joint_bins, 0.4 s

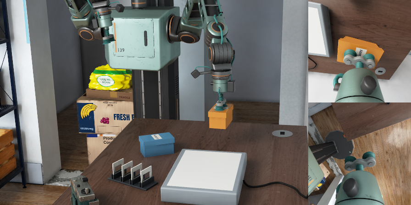R joints 142 3 66 92 52 -52 98, 456 46 1071, -2 15 -99, 100 4 -2, 40. L joints 132 22 -17 81 4 -47 61, 570 515 876, 0 1 -100, -100 -2 -1, 0. Torso joints 572. Camera 2211 938 1386, -89 -36 -28, -37 93 -3

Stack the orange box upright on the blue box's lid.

128 128 128 128 128 128 128 255 125 109 135 124 117 121 103 0 128
